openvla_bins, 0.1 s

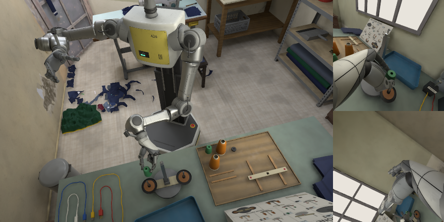R -423 -185 826, 81 36 -47, -56 71 -42, 104, tips 9 -10 133, 25 112 135, 7 113 135, -11 113 131. L -94 280 966, -17 98 8, -95 -19 26, 15, tips 15 -29 134, 17 -71 135, 7 -48 67, -12 -47 60. Base. Camera 1104, -9 -61 -79

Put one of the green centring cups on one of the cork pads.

128 128 128 128 128 128 255 128 128 128 128 128 128 128 128 128 128 128 128 127 136 130 128 128 128 0 128 128 128 128 128 128 128 128 128 128 128 128 128 128 128
